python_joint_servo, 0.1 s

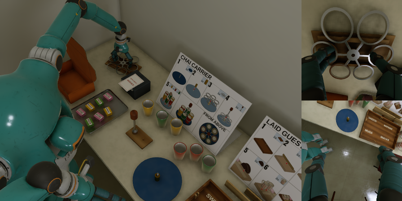R joints 0 122 34 141 -63 57 -96, 306 -206 1109, 33 26 -91, 90 -38 22, 126, tips 0 -75 146, 12 74 147, -12 74 147. L joints 6 100 -55 71 -50 43 -67, 189 721 769, 0 -1 -100, 89 -45 1, 84, tips 0 53 146, 12 -49 147, -12 -47 146. Torso joints 482. Base. Camera 476 -507 1894, -6 64 -76, 99 11 1
right.servo_j([0.006, 2.121, 0.596, 2.457, -1.095, 0.998, -1.674])
right.gripper.move(0.126)
right.move_thumb(0.000, -0.075, 0.146)
right.move_index(0.012, 0.074, 0.147)
right.move_middle(-0.012, 0.074, 0.147)
left.servo_j([0.107, 1.742, -0.960, 1.231, -0.874, 0.757, -1.173])
left.gripper.move(0.084)
left.move_thumb(0.000, 0.053, 0.146)
left.move_index(0.012, -0.049, 0.147)
left.move_middle(-0.012, -0.047, 0.146)
torso.move(0.482)
base.move(0.000, 0.000, 0.000)

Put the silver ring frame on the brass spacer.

left.gripper.move(0.066)
left.move_thumb(0.000, 0.034, 0.146)
left.move_index(0.012, -0.036, 0.147)
left.move_middle(-0.012, -0.034, 0.146)
